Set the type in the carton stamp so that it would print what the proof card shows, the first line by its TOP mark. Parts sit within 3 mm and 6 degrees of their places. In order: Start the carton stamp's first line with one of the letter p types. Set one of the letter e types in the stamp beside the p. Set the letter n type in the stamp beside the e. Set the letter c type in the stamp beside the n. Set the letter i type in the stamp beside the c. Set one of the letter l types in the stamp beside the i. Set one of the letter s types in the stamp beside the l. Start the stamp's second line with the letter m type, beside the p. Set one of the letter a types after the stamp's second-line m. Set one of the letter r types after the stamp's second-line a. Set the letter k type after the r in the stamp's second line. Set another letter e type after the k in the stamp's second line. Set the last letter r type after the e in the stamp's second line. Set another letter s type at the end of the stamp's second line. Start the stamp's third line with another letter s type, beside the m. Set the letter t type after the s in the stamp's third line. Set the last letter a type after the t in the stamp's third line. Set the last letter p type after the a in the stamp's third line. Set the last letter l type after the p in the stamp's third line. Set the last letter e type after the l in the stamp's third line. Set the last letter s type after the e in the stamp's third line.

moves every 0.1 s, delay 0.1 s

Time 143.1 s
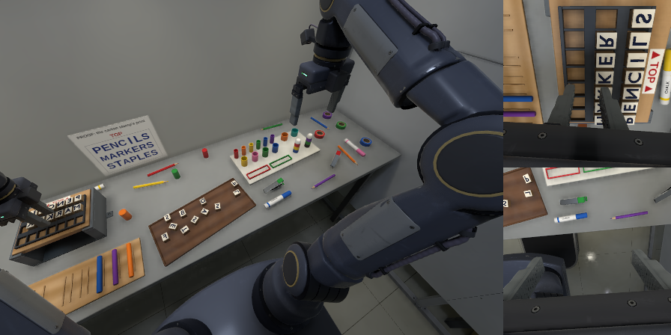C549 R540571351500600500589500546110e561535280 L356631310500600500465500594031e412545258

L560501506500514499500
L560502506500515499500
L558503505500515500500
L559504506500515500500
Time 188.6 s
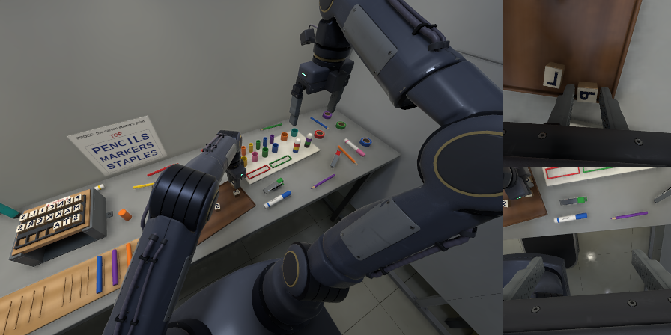C549 R540571351500600500589500546110e561535279 L483658360500600500434500575024e474568289

hold
hold
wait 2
L500492499
L498484498
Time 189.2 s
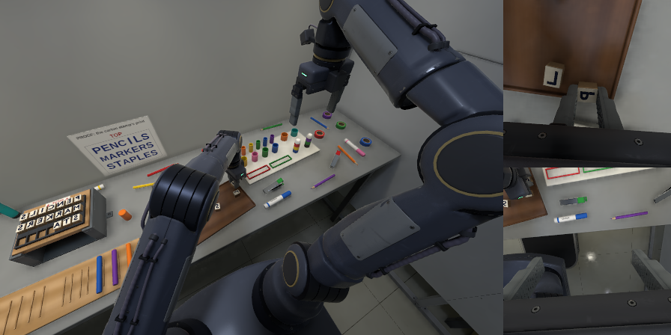C549 R540571351500600500589500546110e561535279 L483658360500600500434500575023e474567289

L491473495500501500500
L482466491500503500500
L467466485500508500500
L454473480500514500500
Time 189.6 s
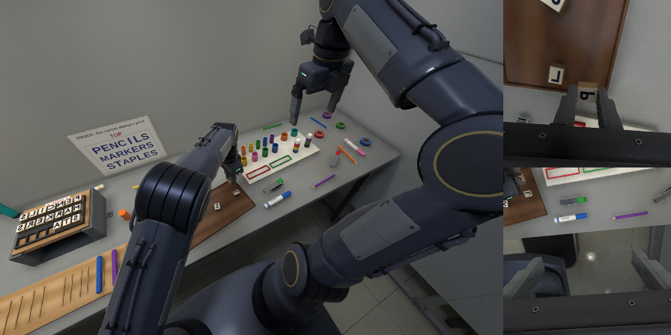C549 R540571351500600500589500546110e561535279 L478646358500600500437500577023e468558283

L447479477500523500500
L446483476500530500500e466476481
L446485476500538500500
L445487476500544501500
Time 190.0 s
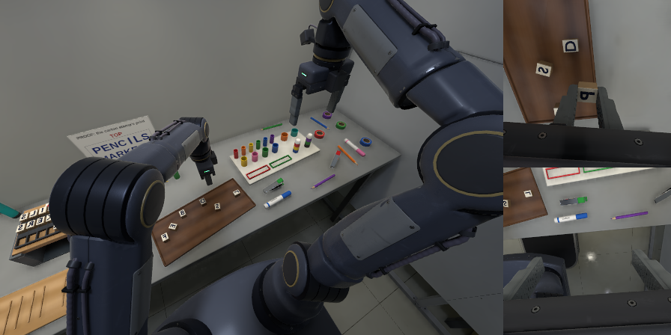C549 R540571351500600500589500546110e561535279 L455638348500600501470500595023e453547275

L444489476500548501500
L444490476500550500500
L444491476499550500500
L445491476499549501500
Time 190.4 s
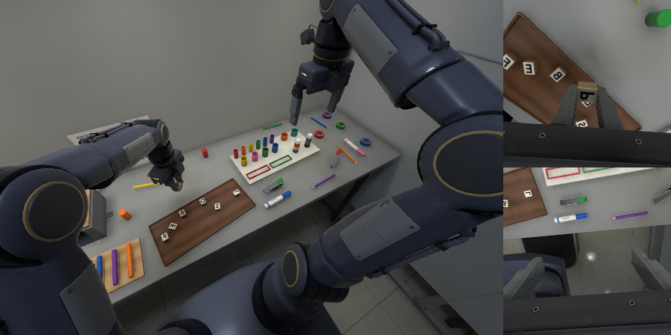C549 R540571351500600500589500546110e561535279 L432633338500600501539499592023e435542266

L444492475500550501500
L444493475500550500500
L443494476500550500500
L445494476500550500500
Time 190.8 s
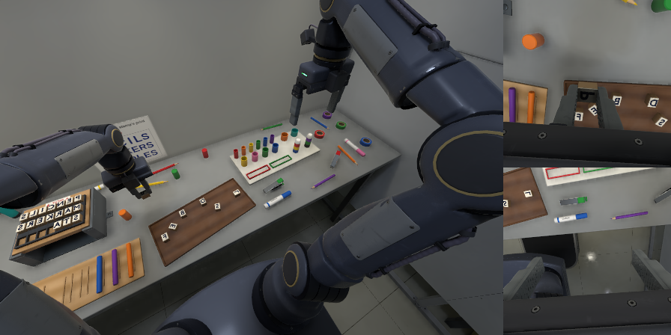C549 R540571351500600500589500546110e561535280 L407630328500600500591500541023e419541256

L446495476500550501500
L445496476500549501500
L444497476500549500500
L444498476500548500500
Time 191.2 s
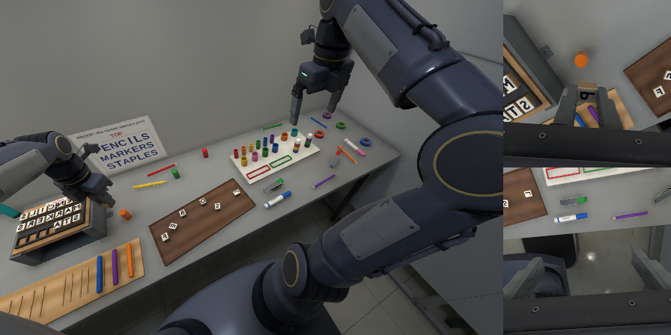C549 R540571351500600500589500546110e561535280 L383629318500600500595500469023e409543249

L445498476500543501500
L446499476500537501500
L451502478500530500500
L461504483500521500500
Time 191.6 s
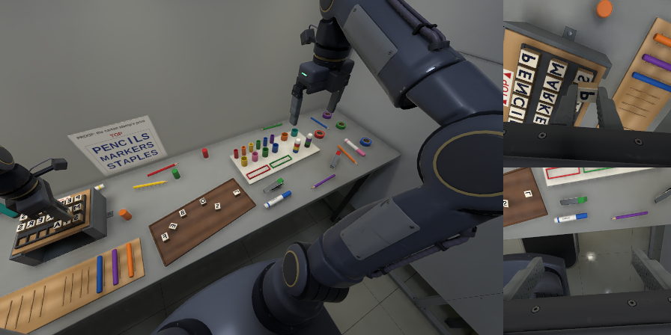C549 R540571351500600500589500546110e561535280 L360628308500600500561500421023e400547246

L473506488500513501500
L484506493500507501500
L494503497
hold
